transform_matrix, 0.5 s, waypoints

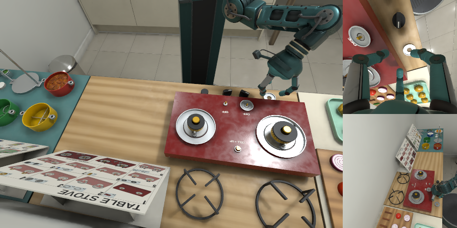R 403 177 97, 4 1 -100, -38 93 0, 56, tips 0 -37 153, 32 18 153, -32 18 153. Base. Camera 788 -173 654, -50 -4 -87, 7 99 -8
matrix: -0.925 -0.378 0.043 0.403 -0.378 0.926 0.013 0.177 -0.045 -0.004 -0.999 0.097; gripper: 0.056; thumb: 0.000 -0.037 0.153; index: 0.032 0.018 0.153; middle: -0.032 0.018 0.153
base: 0.000 0.000 0.000

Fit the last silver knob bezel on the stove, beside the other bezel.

matrix: -0.958 -0.288 -0.001 0.385 -0.288 0.958 0.003 0.209 0.000 0.003 -1.000 0.036; middle: -0.031 0.018 0.153
